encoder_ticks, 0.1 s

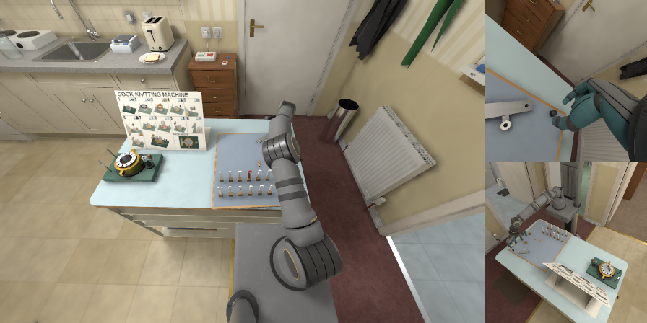R joints -20 63 -42 59 46 34 -12, 696 -21 85, -1 -1 -100, 98 -19 -1, 18, tips 12 18 104, 13 61 106, 5 36 62. Torso joints 535. Base. Camera 13 161 698, 58 1 -81, 2 -100 0
1823,2765,1566,2722,2575,2436,1913,18,12,18,104,13,61,106,5,36,62,535,0,0,2048

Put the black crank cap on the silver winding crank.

1899,2862,1593,2605,2589,2428,1919,18,12,18,104,13,61,106,5,37,63,535,0,0,2048
